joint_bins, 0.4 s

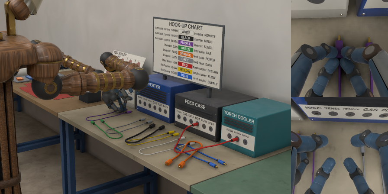R joints 9 87 -86 94 -128 88 36, 776 143 147, 57 3 -82, -55 -73 -41, 48, tips 0 -42 179, 42 0 179, 0 25 179, -25 0 179. L joints 53 94 -111 107 -128 52 25, 810 294 16, 57 0 -82, 57 -72 40, 9, tips 0 18 179, 18 -1 179, 4 -11 173, -10 4 173. Torso joints 204. Base. Camera -653 -1921 821, 58 77 -26, 80 -60 1

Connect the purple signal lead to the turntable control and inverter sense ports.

126 128 128 126 128 128 128 62 128 128 128 128 128 128 128 128 128 128 128 128 128 129 129 129 130 129 128 0 128 128 128 128 128 128 128 128 128 128 128 128 128 128 128 128
